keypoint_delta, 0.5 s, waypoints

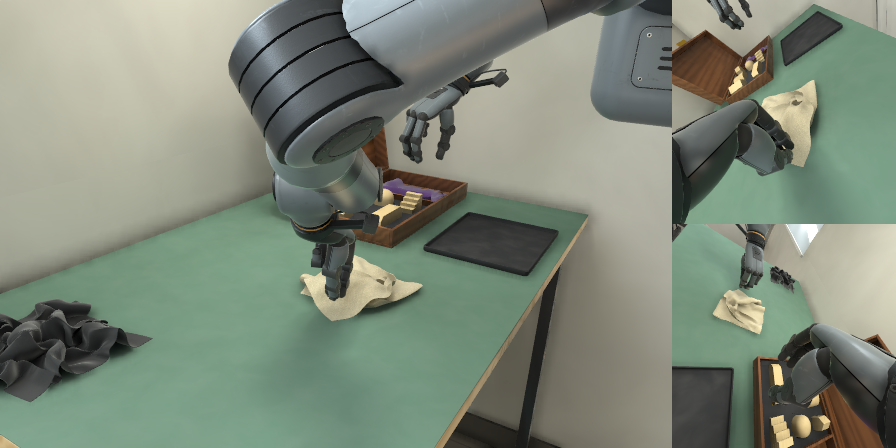R 196 260 1145, 0 100 0, -90 1 -44, 40, tips 17 19 124, 26 75 125, 6 75 125, -13 40 67. L 16 399 800, 1 100 1, -28 1 -96, 0, tips 16 -39 122, 24 -52 125, 6 -50 124, -13 -42 58. Base. Camera 1224, 1 34 94, 100 -4 0

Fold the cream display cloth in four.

R500500500496500498504500502t500500500i500500500m500500500r500500500 L501498503502499450500499545t500524502i502473499m500472500r500501508
